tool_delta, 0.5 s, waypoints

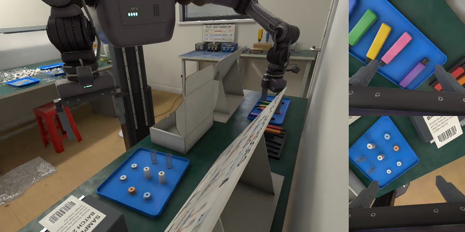R -199 228 414, 0 100 0, -85 0 -53, 110. L 397 373 795, 0 100 0, 4 0 -100, 110. Base. Camera 1232, -3 46 89, 100 6 0

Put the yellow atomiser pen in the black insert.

R500500500500500500500 L521444504500500393500
